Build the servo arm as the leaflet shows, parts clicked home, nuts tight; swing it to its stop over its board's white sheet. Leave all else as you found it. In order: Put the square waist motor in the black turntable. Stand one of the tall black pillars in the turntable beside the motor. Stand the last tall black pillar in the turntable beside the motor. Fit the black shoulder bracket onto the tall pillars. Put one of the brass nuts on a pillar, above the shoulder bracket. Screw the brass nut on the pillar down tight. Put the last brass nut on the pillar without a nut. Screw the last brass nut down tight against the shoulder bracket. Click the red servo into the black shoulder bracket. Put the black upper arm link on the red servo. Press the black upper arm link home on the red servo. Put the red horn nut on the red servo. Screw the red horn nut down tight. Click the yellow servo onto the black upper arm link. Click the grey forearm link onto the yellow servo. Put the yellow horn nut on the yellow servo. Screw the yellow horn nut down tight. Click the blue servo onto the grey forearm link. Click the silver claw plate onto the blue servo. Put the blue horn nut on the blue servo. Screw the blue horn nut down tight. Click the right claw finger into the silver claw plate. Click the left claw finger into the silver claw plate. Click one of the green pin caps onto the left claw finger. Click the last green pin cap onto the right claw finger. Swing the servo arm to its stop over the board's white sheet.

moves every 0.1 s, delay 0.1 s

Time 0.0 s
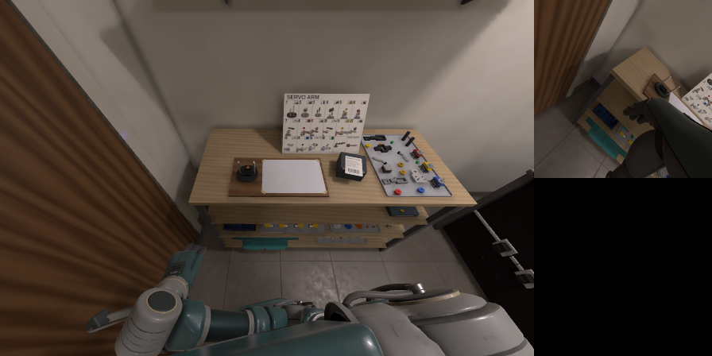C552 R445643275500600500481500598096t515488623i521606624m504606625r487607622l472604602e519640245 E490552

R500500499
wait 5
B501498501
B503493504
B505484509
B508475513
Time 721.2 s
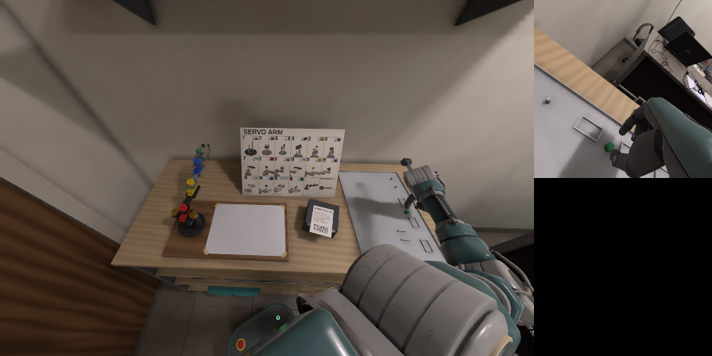C550 R646662346500600500600500496013t515527624i515567625m506543574r490540566l479539560e603604265 E471550

R499507499
R498515498500500501500
R498518498
R499516499
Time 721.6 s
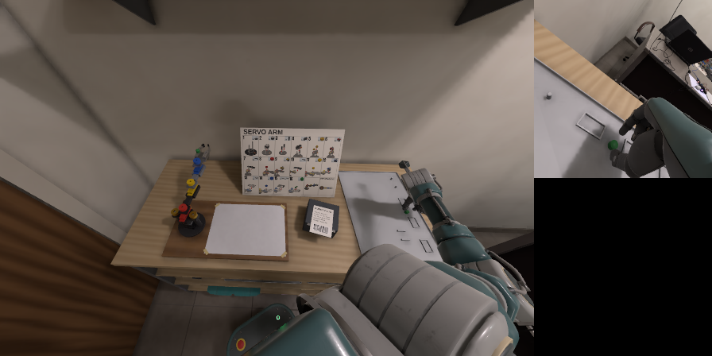C550 R646668346499600500600501496013t515527624i515567625m506543574r490540566l479539560e602605265 E471550

R499509499
hold
hold
hold
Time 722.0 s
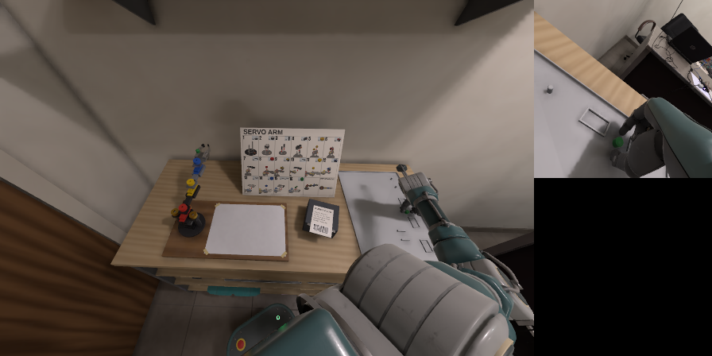C550 R646670346499600500600501496013t515527624i515567625m506543574r490540566l479539560e601606266 E471550

Rt500501500i500498500
Rt500504500i500495500
hold
Ri500495500
Rt500503500i501495500
Rt500503500i501495500
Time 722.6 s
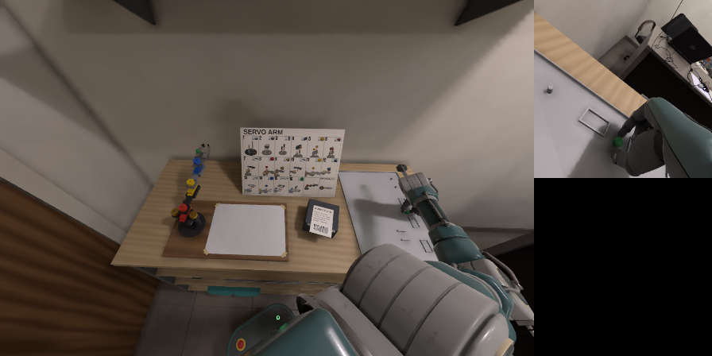C550 R646670346499600500600501496007t515531624i515562625m506543574r490540566l479539560e601606266 E471550

Ri501495500
Rt500501500i500498499
Rt500505499i500494498m500500499r500500499l500500499
Rt501510497i501490496m500500497r500500497l501500497
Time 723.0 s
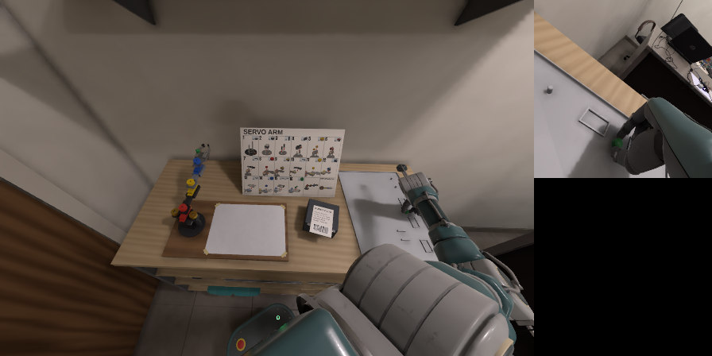C550 R646670346499600500600501496005t515531624i516559626m506543574r490540566l479539560e601606266 E471550

Rt501511496i502490496
R499497500t501512496i502489496m500500497r500500497
R499494500m500500497r500500497l501500497
R499488499t501511497m500500497
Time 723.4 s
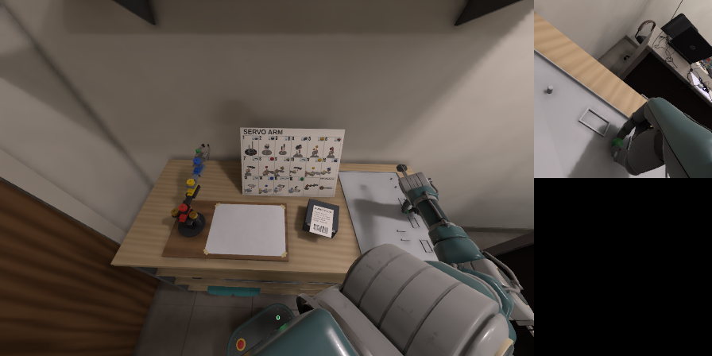C550 R646670346499600500600501496003t515533624i516558625m507543571r490540563l479539557e601606266 E471550

R499484499m500500497r500500497
R499488499m500500497r500500497l500500498
R499495499
Rm500500497r499501498l500500498
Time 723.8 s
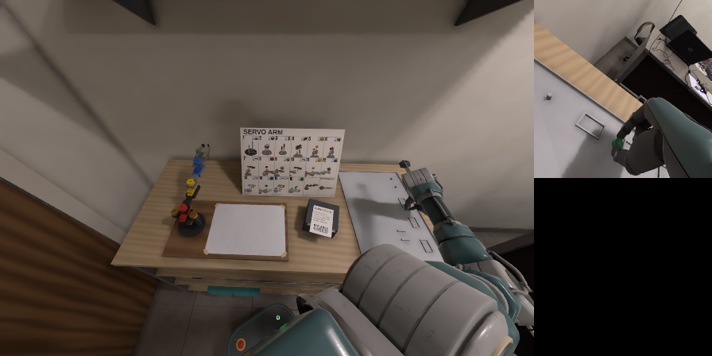C550 R646665346499600500600501496003t515533624i516558625m507544567r491540559l480539554e603604265 E471550

hold
R497498500500499500500
R488489502500496500500m500501498r500501499l500501499
R476480504500493500500
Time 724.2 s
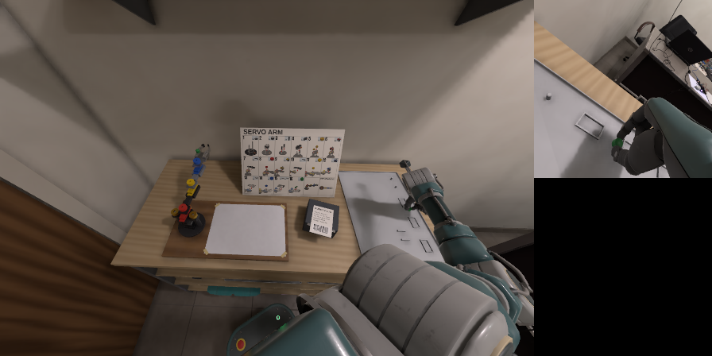C550 R646665346499600500600501496003t515533624i516558625m507544565r490540558l479539552e603604265 E471550

R464477506500489500500e501500493
R456478508500486500500r500501499l500501499
R451479509500485500500
R450480510500484500500
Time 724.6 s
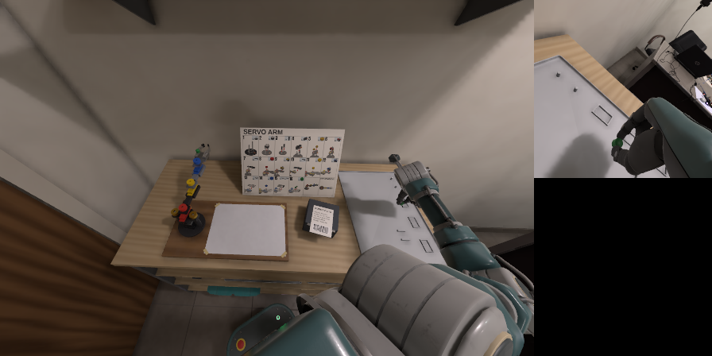C550 R632655349499600500599501512004t515533624i516558625m507545563r490541557l479540552e604604261 E471550

R449481510500484500500r499502499l500501500
R448482511500484500500e501497507
R448483511500483500500e501497511
R449483511500483500500e501495513
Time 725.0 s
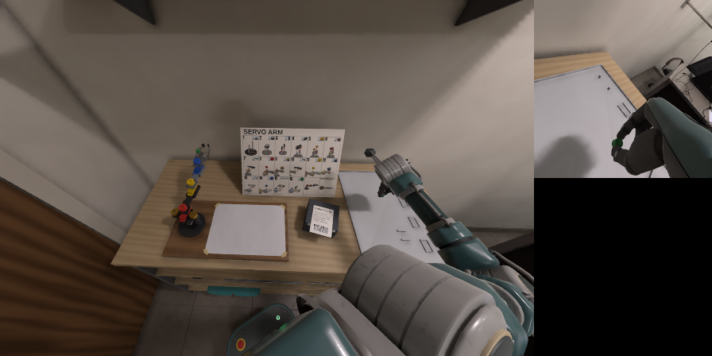C550 R610647353500600501594500535004t515533624i516558625m507545563r490543556l478542551e605602262 E471550

R449483510500484501500e501494517
R449484510500484501500
R455487509500486500500e510473522
R462489507500488500500e517449527
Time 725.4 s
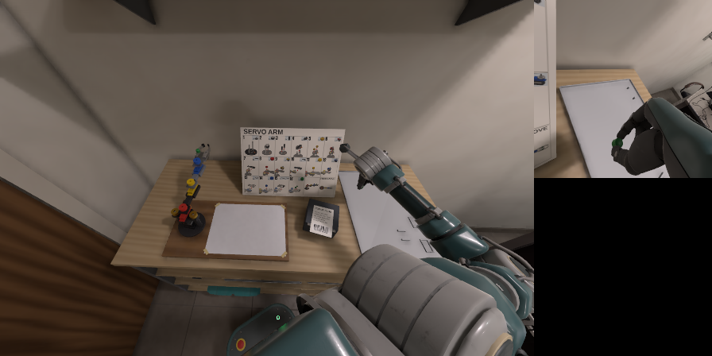C550 R588640358500600501582499557004t515533624i516558625m507545563r489543556l478542551e606599269 E471550

R463491505499488501500e514444530
R457490506499486501500e505448535
R451487509500485501500e497451539
R447486509500484501500e490455541
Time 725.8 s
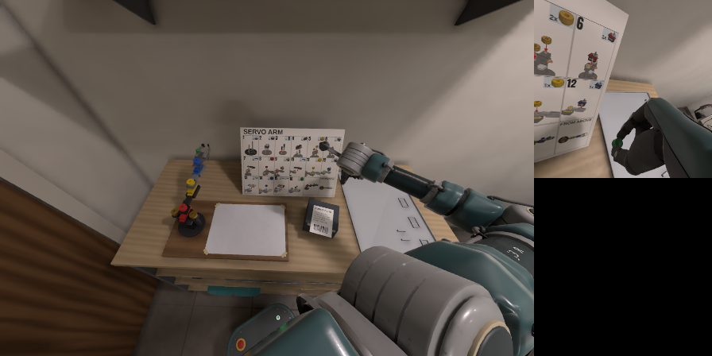C550 R571635362501600501569499572004t515533624i516558625m507545563r489543556l478542551e610577283 E471550

R447487509499483501500e484461541
R447488509499483500500e480468537
R448487509500484500500
R448487509500483501500
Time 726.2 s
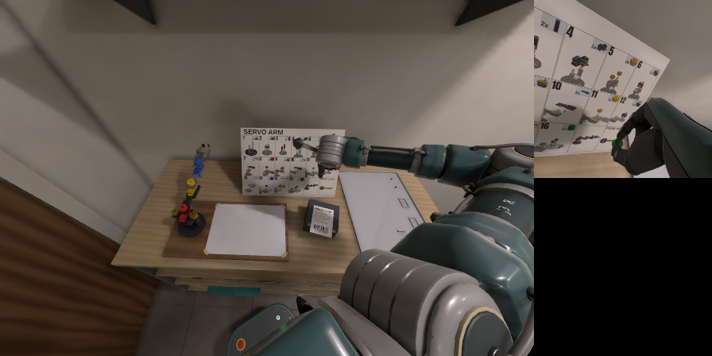C550 R548630366500600500549499587004t515533624i516558625m507545563r489543556l478542551e603558301 E471550

R447487509500483501500e478491527
R447487509500483501500e479507524
R448489508500483501500
R448488509500484500500t502511497i501490497
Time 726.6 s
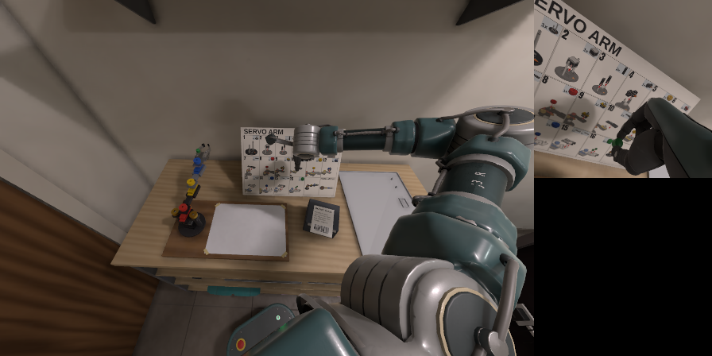C550 R525624370500600500526500597004t515533624i516558625m507545563r489543556l478542551e592553314 E471550

R447488510501484500500
R448489509501483501500
R449489509500483501500
R449489509500483500500e467491518
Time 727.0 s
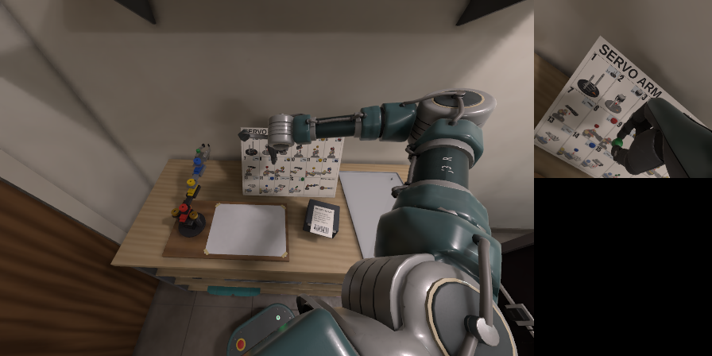C550 R499619375500600500497500600003t516533624i516558625m507545563r489543556l478542551e575549327 E471550

R447490509500483500500e464490517
R447490509500483501500e463492515
R447490509501483501500e464495513
R447491509501483501500e461497512
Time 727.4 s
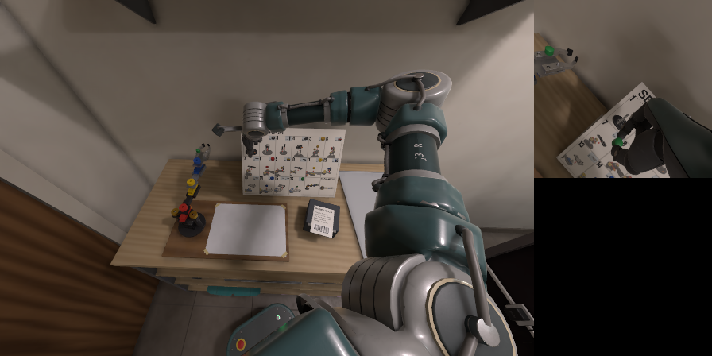C550 R479615379500600499475501597003t516533624i516558625m507545563r489543556l478542551e563546332 E471550

R448493509500484500500
R448494509501484500500
R448496508501483501500
R453499508500485501500
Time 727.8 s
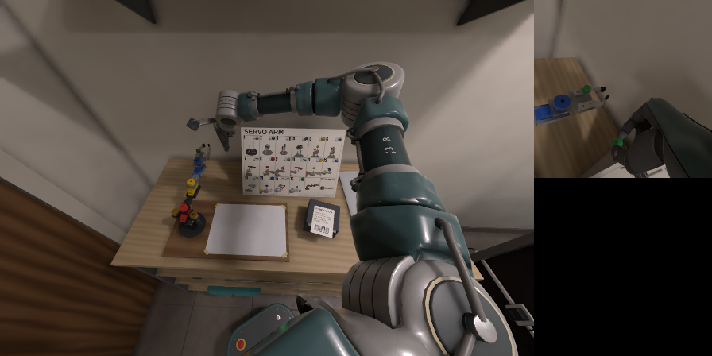C550 R456612384500600499451501587003t516533624i516558626m507545563r489543556l478542551e545545337 E471550

R460503507500487501500
R473509504501491500500
R485514502501495500500e484509500
R494510500
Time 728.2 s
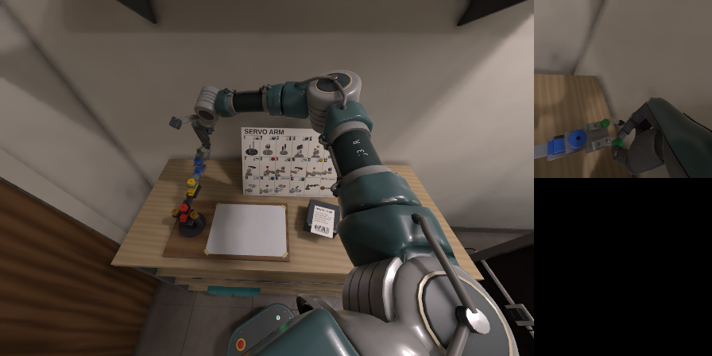C550 R438615387501600499434501576003t516533624i516558626m507545563r489543556l478542551e529550338 E471550

hold
hold
hold
Rt500510497i502488496
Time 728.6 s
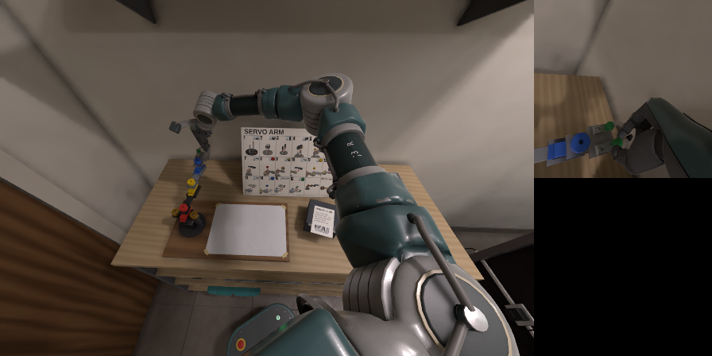C550 R437617387500600500434500575003t516533624i516558626m507545563r489543556l478542551e528550338 E471550

hold
hold
R500499498
hold
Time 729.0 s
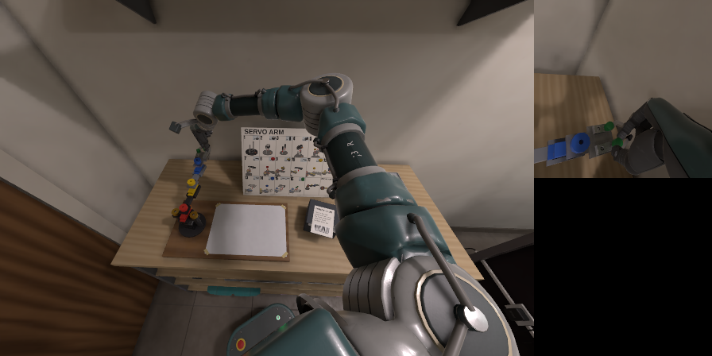C550 R437617387500600500434500575003t515533624i516558625m507545563r489543556l478542551e529550338 E471550

R500499498
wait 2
R500501498
R500502498
R499503498
R499503498
R500503498
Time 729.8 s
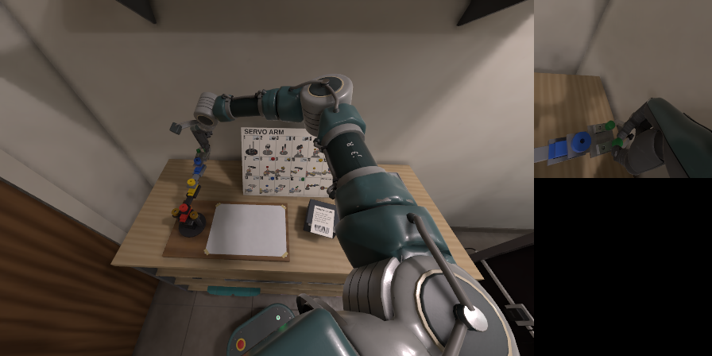C550 R437617387500600499434500575003t515533624i516558625m507545563r489543556l478542551e529551338 E471550

R500502498
R500501498
hold
hold
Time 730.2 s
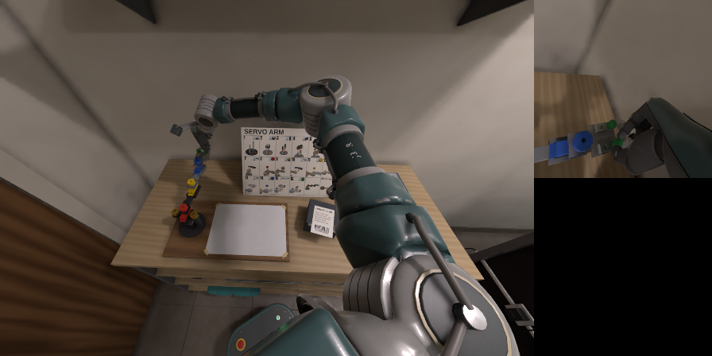C550 R437619387500600500434500575003t515533624i516558625m507545563r489543556l478542551e528551338 E471550

R500501498
hold
R500501498
hold
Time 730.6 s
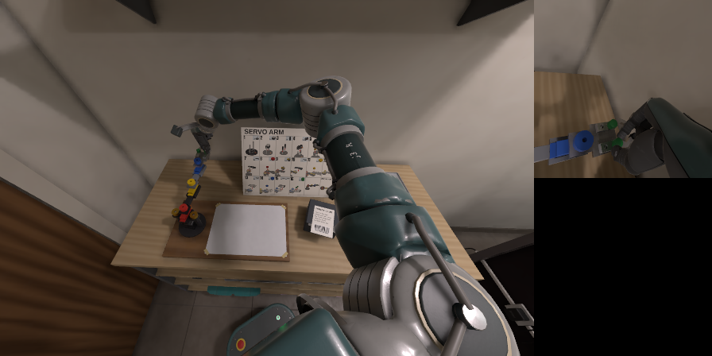C550 R437619387500600500434500575003t515533624i516558625m507545563r489543556l478542551e529552338 E471550

hold
hold
Rt501505499i501494498
Rt501500500i500499500
Rt500499500i500501500
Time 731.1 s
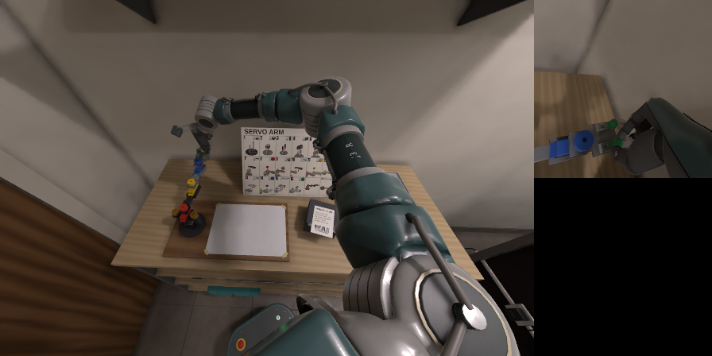C550 R437619387500600500434500575004t515533624i516558625m507545563r489543556l478542551e529552338 E471550

Rt500499500i500502500
Rt500498500i500502500
Rt500497500i500503500
Rt500495500i499506500m500500502r500498504l501498502
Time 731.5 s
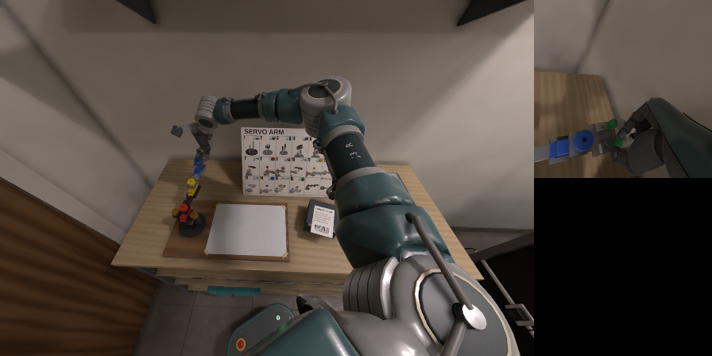C550 R437619387500600500434500575007t515531624i516560626m507545563r489543556l478542551e529552338 E471550

Rt499497500m500499507r500499503l500499503
R499499499t500499500m500500506r500498507l501498506
Rm500500503r500500504
R500495498m500499504r500500504l500500503
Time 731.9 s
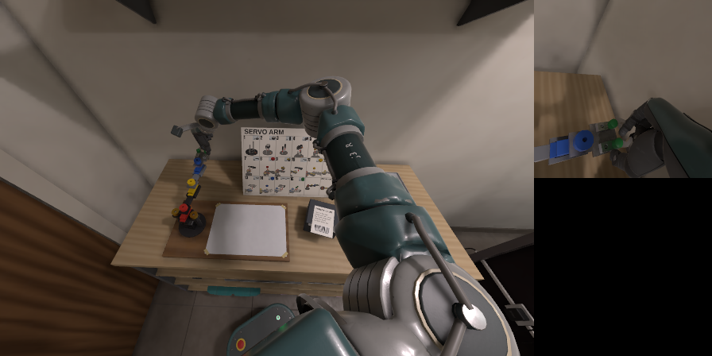C550 R437619387500600500434500575013t515527624i515566626m507544568r490542559l478540554e528552338 E471550

R500487498r500500502l500500502
R500481498500497501500m499499504r500500502
R499482499501492501500
R500487499501489500500m500501502r500500501l501500501
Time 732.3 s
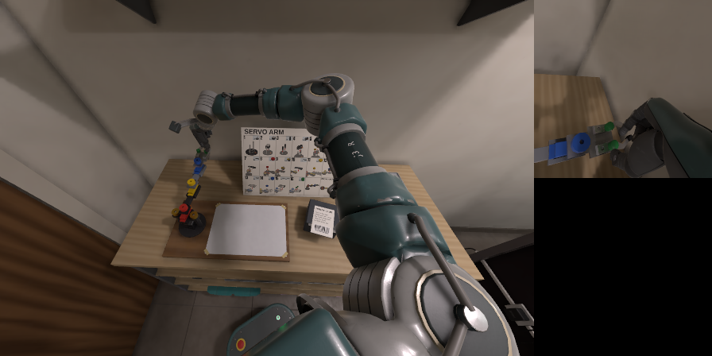C550 R437615387500600499433500574012t515528624i515567626m507543572r490541564l478540558e530550338 E471550

R500492499500487500500r500499501
R499496498500488500500
R499498498500489500500r500499501
R500498498500492500500
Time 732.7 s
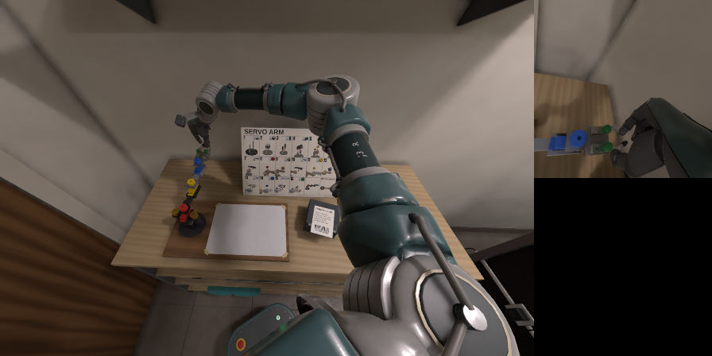C550 R437611387500600500420500561013t515528624i515567626m507543574r490541565l479539559e531551338 E471550

hold
hold
hold
R499501498t500502500i501496499e499498499
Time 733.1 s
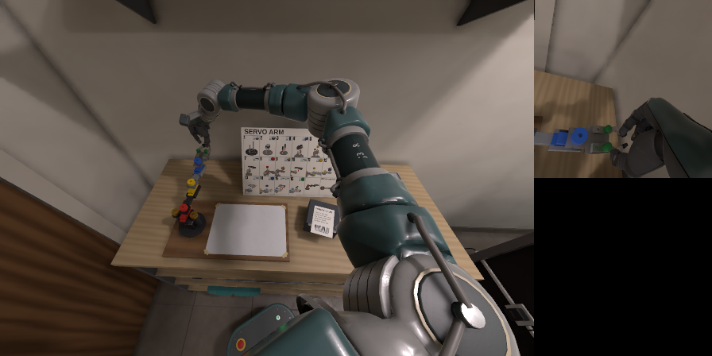C550 R437611387500600500416500555013t515528624i515567626m507544574r490540566l479540559e532552338 E471550

R499503498t500504501i501494500
R499503498t500504500
R500504498t500504500i500496500
R500503498t500505500i500494500
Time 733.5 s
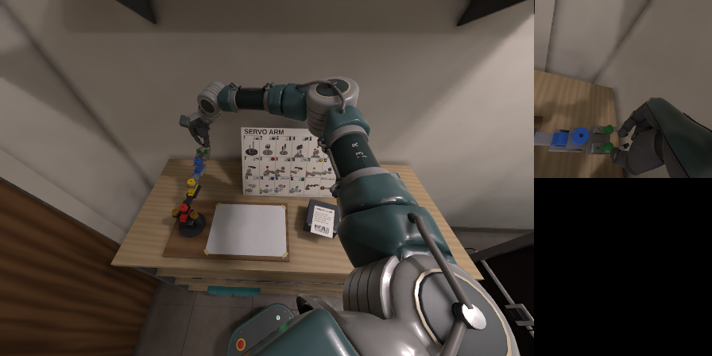C550 R437612387500600500416500555007t515531625i516562626m507544574r490540566l479540559e531552338 E471550

R500503498i500494500
R500503498t500504500
R500503498t500505500i501494500
R500504498t500505500i501495500
